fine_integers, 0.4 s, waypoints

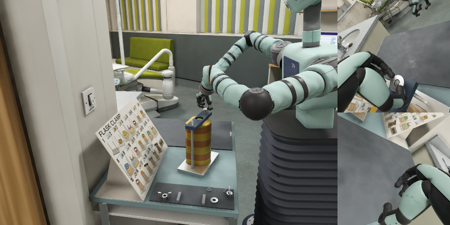R 440 -360 880, 0 0 -100, 77 64 0, 21, tips 13 16 91, 14 63 91, 6 36 63. L 453 29 990, -17 -7 -98, -62 78 5, 12, tips 17 -22 92, 14 -55 92, 5 -38 53. Base. Camera 500 1138 1396, 10 -93 -35, -100 -9 -4
44004,-36002,88022,-13300,-28448,23,2134,1315,1570,9081,1364,6297,9124,560,3631,6258,45256,2921,98983,9813,-27928,184,1203,1698,-2176,9154,1442,-5494,9177,539,-3785,5315,0,0,0

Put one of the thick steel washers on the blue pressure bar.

43998,-35985,88031,-13301,-28451,30,2177,1327,1515,8995,1355,6282,9137,561,3633,6269,45217,2939,97763,9809,-27924,181,0,1698,-4076,8054,1825,-3767,8241,541,-3793,5315,6,-19,1
